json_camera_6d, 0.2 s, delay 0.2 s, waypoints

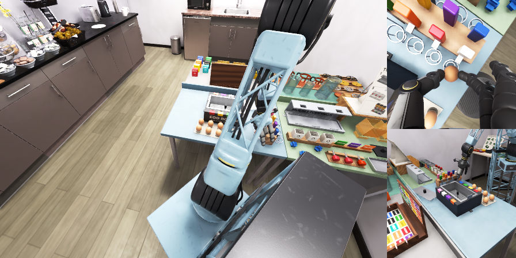R 432 9 936, 26 59 77, 28 72 -64, 28, tips 0 -27 176, 30 95 176, 0 24 178, -30 95 176. Camera 1585, 0 -64 -77
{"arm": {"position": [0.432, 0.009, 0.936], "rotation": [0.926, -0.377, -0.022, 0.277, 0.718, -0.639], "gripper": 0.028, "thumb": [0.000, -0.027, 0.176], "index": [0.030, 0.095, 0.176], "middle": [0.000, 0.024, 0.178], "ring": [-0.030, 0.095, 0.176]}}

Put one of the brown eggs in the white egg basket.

{"arm": {"position": [0.441, 0.028, 0.961], "rotation": [0.922, -0.385, -0.029, 0.278, 0.715, -0.642], "gripper": 0.013, "thumb": [0.000, -0.019, 0.173], "index": [0.030, 0.095, 0.176], "middle": [0.000, 0.013, 0.174], "ring": [-0.030, 0.095, 0.176]}}
